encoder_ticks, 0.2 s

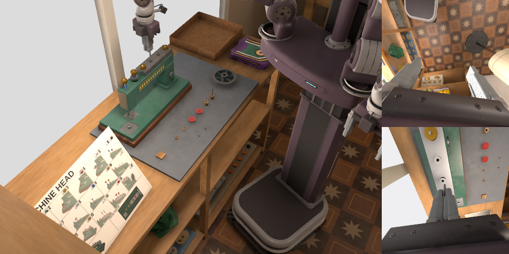R joints 39 57 -18 92 0 48 -58, 439 -501 318, 0 -1 -100, -32 95 -1, 4. L joints 36 -19 45 100 0 54 -36, 294 358 432, 0 0 -100, 0 100 0, 94. Torso joints 935. Base. Camera 1072 623 1230, -41 -55 -73, -80 60 -1
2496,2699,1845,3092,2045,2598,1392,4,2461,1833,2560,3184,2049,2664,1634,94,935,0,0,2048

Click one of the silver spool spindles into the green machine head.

2500,2715,1849,3076,2048,2591,1368,0,2461,1832,2560,3185,2048,2664,1634,94,935,0,0,2048
